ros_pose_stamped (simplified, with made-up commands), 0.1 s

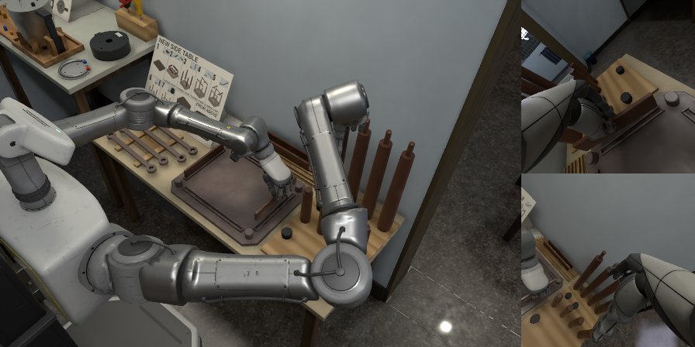R 654 -348 451, 0 0 -100, 97 23 0, 104, tips 9 -10 133, 25 112 135, 7 113 135, -11 113 131. L 640 -160 112, 7 0 -100, 9 100 1, 2, tips 17 -41 135, 26 -59 136, 6 -60 135, -12 -60 131. Base. Camera -103 -698 1218, 52 42 -74, 63 -78 0
right_pose: {position: {x: 0.6539, y: -0.3475, z: 0.4508}, orientation: {x: -0.621, y: -0.783, z: 0.000, w: 0.001}}
right_gripper: {position: 0.1037}
right_thumb: {thumb_x: 0.0088, thumb_y: -0.0100, thumb_z: 0.1331}
right_index: {index_x: 0.0249, index_y: 0.1122, index_z: 0.1349}
right_middle: {middle_x: 0.0065, middle_y: 0.1127, middle_z: 0.1353}
right_ring: {ring_x: -0.0114, ring_y: 0.1131, ring_z: 0.1313}
left_pose: {position: {x: 0.6403, y: -0.1604, z: 0.1119}, orientation: {x: 0.044, y: 0.998, z: 0.004, w: 0.036}}
left_gripper: {position: 0.0024}
left_thumb: {thumb_x: 0.0169, thumb_y: -0.0406, thumb_z: 0.1347}
left_index: {index_x: 0.0260, index_y: -0.0589, index_z: 0.1357}
left_middle: {middle_x: 0.0062, middle_y: -0.0596, middle_z: 0.1348}
left_ring: {ring_x: -0.0117, ring_y: -0.0596, ring_z: 0.1309}
base: {forward: 0.0000, left: 0.0000, turn_left: 0.000}

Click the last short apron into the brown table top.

right_pose: {position: {x: 0.6539, y: -0.3474, z: 0.4509}, orientation: {x: -0.621, y: -0.784, z: 0.000, w: 0.001}}
left_pose: {position: {x: 0.6399, y: -0.1611, z: 0.1097}, orientation: {x: 0.044, y: 0.998, z: 0.004, w: 0.034}}
left_gripper: {position: 0.0000}
left_thumb: {thumb_x: 0.0189, thumb_y: -0.0676, thumb_z: 0.1237}
left_index: {index_x: 0.0223, index_y: -0.0437, index_z: 0.1290}
left_middle: {middle_x: 0.0059, middle_y: -0.0537, middle_z: 0.1320}
left_ring: {ring_x: -0.0114, ring_y: -0.0561, ring_z: 0.1296}
